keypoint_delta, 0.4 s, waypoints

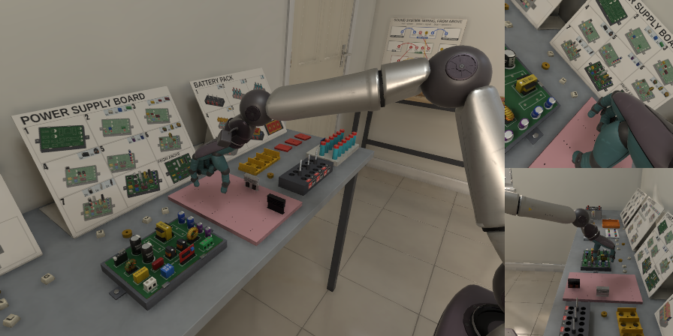R -99 379 653, -1 100 1, -93 -1 37, 40, tips 15 9 124, 15 84 126, 6 44 74, -10 41 66, -21 39 60. Base. Camera 1251, 1 45 89, 100 -2 0

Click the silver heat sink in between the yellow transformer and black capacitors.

R595508615495500486509501512t500500500i500500500m500500500r500500500l500500500 B500500500
